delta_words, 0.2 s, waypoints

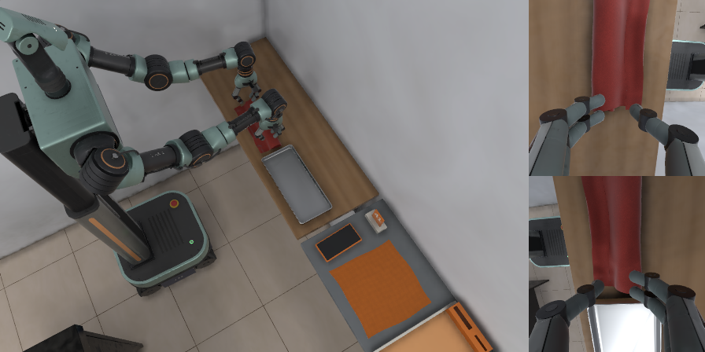R -22 1424 842, -9 99 4, 89 6 45, 32, tips 0 -25 146, 12 24 146, -12 24 146. L -109 1424 1015, -2 99 -11, -89 -7 -45, 32, tips 0 25 145, 12 -24 147, -12 -24 146. Base. Camera 1493, -2 91 42, 100 3 0

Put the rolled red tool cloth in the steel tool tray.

R right 1 up 1 away 1 tipnear 1 open 1t500499499i500500500m500500500 L right 2 up 2 tipaway 1 open 1t500500500i500500500m500500500 B500500500
